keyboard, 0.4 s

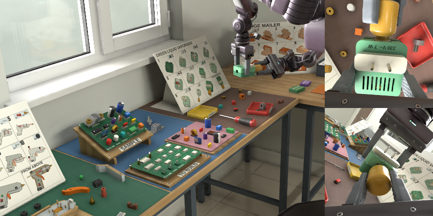R 402 581 1965, -90 -6 -43, -29 -67 69, 36. L 326 574 1929, 0 100 0, 43 0 -90, 66. Base. Camera 1478, -2 36 93, 100 6 0

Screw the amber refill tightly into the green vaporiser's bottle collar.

R> x36 L> x10
